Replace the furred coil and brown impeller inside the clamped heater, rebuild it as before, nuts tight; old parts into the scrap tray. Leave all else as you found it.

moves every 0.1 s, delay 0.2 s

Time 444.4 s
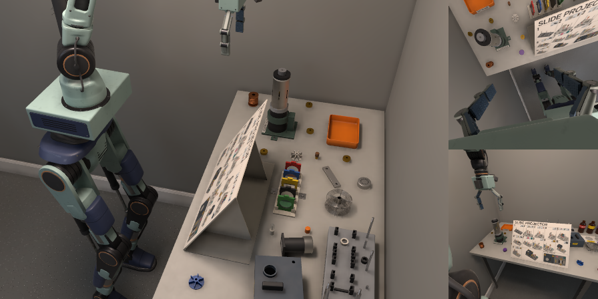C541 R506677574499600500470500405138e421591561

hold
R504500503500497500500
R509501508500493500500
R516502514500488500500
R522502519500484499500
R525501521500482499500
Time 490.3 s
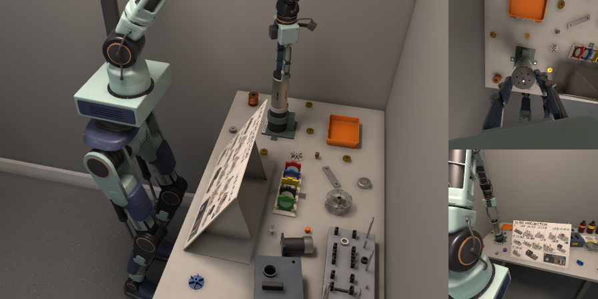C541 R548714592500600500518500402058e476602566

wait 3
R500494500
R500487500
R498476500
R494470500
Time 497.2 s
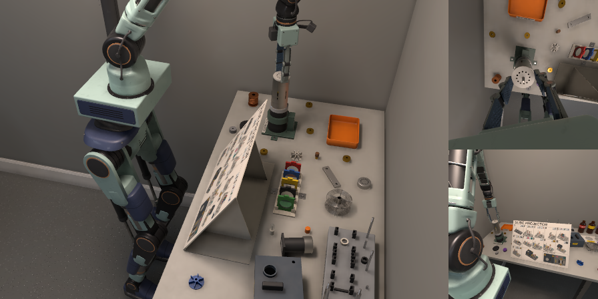C541 R548715592500600500518500402056e476603565

hold
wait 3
R500494500
R500485501500501500500
R500474502500504500500
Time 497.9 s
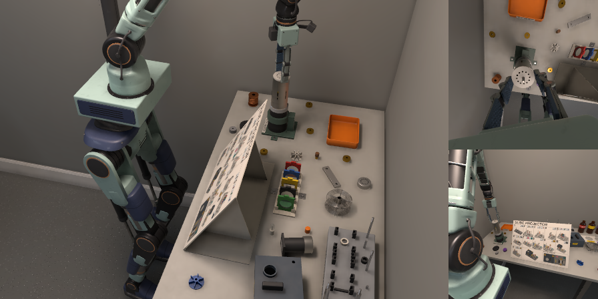C541 R548715592500600500518500402056e476603565

R500468506500506500500
R499474519500506500500
R499485533500507501500
R499497544500508501500
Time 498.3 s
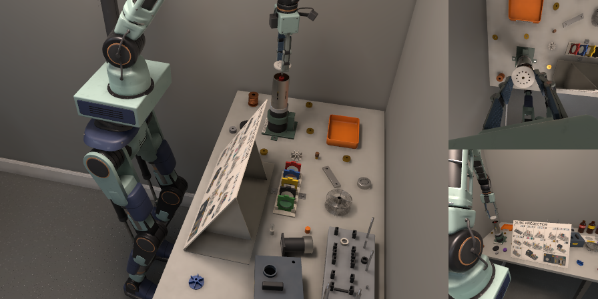C541 R548703594501600500512500401056e472600566

R500506550500508500500
R499518548500509500500
R499530541501510500500
R500542528501510499500
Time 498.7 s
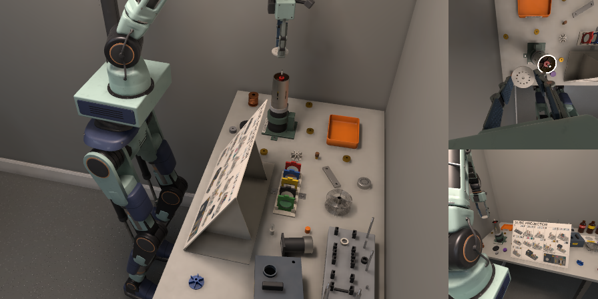C541 R548703614500600499500499400056e475602574

R499549515501510499500e519517510
R499553506501509500500
R500554501501508500500
R500554500500507499500
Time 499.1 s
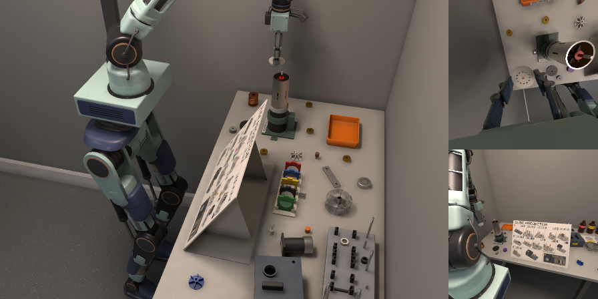C541 R547722624500600500484500401056e483609582

R500554500500505499500
R500554500500503499500
R499553500
R499551500
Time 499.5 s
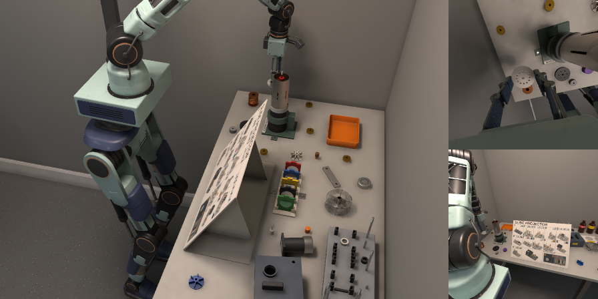C541 R548746624500600500475500403056e492618586

R500547500
R500535499
R500521500
R500511500
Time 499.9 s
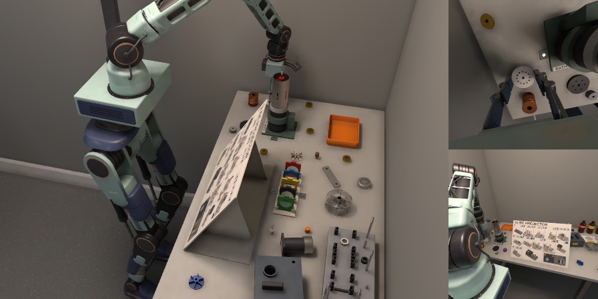C541 R547769624500600500475500403056e501633591

R500505500
R500504500
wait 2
R500503500501500500514
R500502500
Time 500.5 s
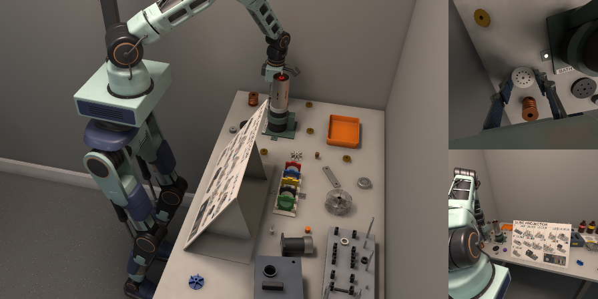C541 R547771624500600499475499403056e501635592

hold
hold
hold
hold
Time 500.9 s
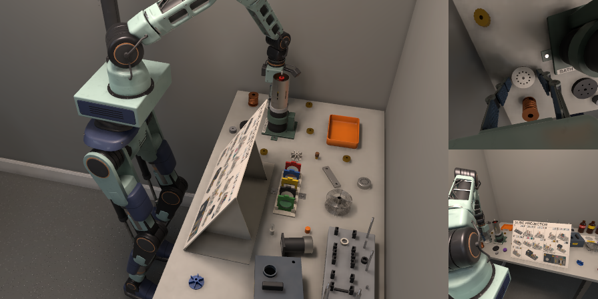C541 R547772624500600500475500403070e502635592

hold
R500493500
R500483500
R500468500
R500457500500500500503e487474488
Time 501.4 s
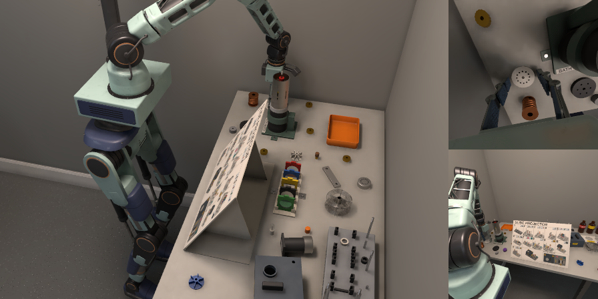C541 R547768624500600500475500403070e500632591

R500449500500499500500
R500447499
R500446500500496501500
R500447500500493501500
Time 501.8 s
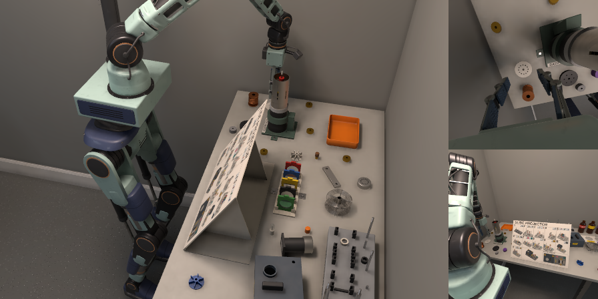C541 R547750624501600500475501403073e495623587

R501447500500492500500
R501447499499492500500
R500448494499491501500
R500452486500491501500
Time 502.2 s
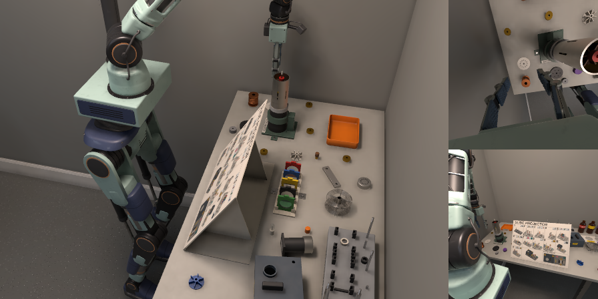C541 R547727624501600500485501401073e486612582

R502461471500490500500
R502470459500490500500
R501484451500490501500
R501495449499491501500
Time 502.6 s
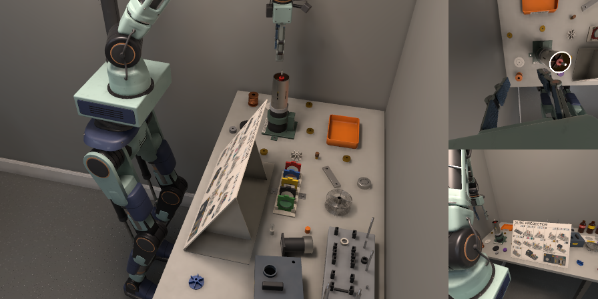C541 R548707615501600500500500400073e478604577

R501506456499492500500
R501514467500493500500
R501522481500495500500
R501527493499496500500
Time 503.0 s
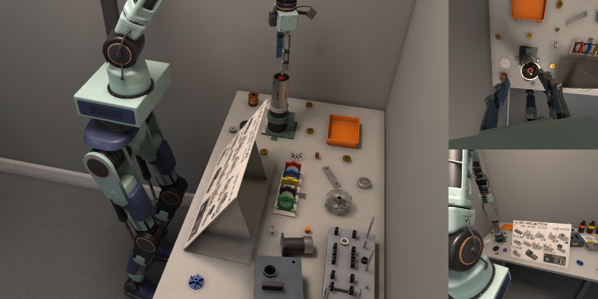C541 R548707594500600501514501401073e473601566

R500524500499497500500
R500519501
R500514500
R500512500
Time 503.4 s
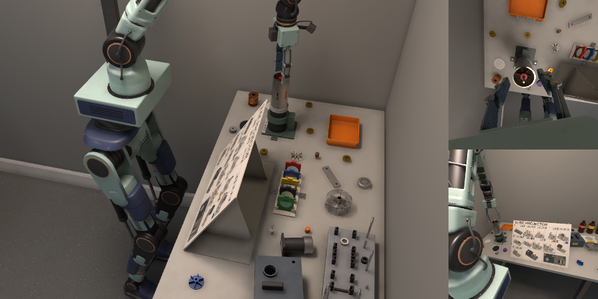C541 R548717592500600500519500402073e477603565

R500507500
hold
hold
R500499500500500500460
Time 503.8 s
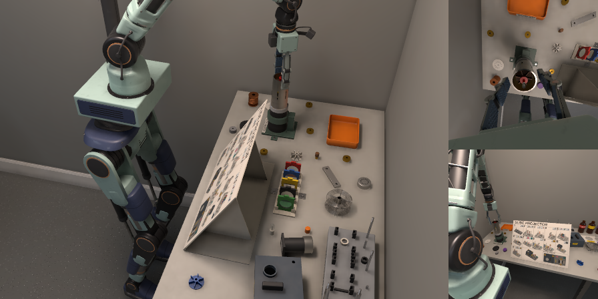C541 R548721592500600500518500402073e479604566

R500500500500500500460
R500500500500500500460
R500500500500500500460
R500500500500500500490
R500500500500500500490
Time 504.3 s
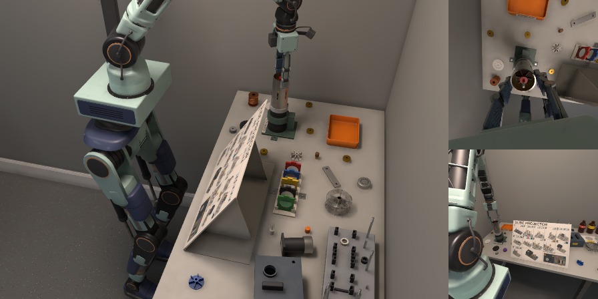C541 R548721592500600500518500402057e479604566

R500500500500500500490
hold
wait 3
R500494500500501500500
R500485500
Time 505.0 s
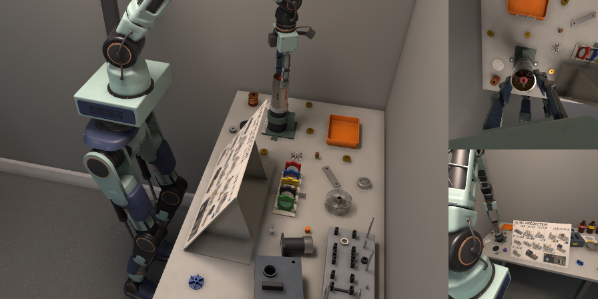C541 R548721592500600500518500402056e479604566

R500472500500502500500
R500462500500503500500
R500456500500504500500
R500455500500504500500
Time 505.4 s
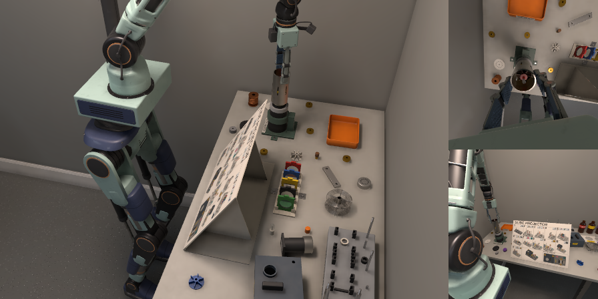C541 R548714592500600500517500401056e476602566

R500455500500504501500e487493498
R500456500500504501500
R502458501500505500500
R504460505500505500500
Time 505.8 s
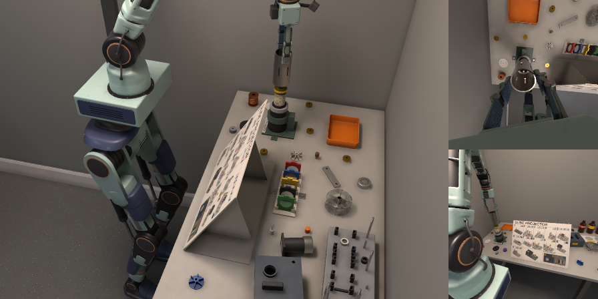C541 R548695592500600500511500401056e469598566

R511474516500504500500
R519488528500504500500
R526500538500505500500
R529507541500505500500
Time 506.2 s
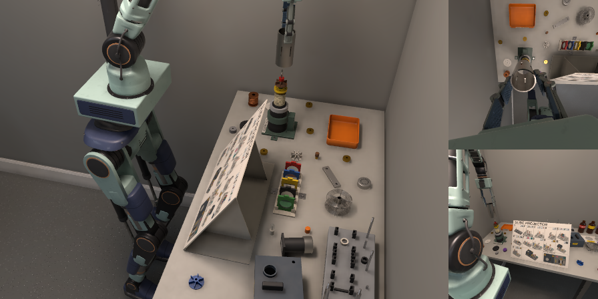C541 R550678595500600500504500400056e468597567

R528518539500506499500
R524531534500506499500
R515542523501506499500
R508549512501506499500
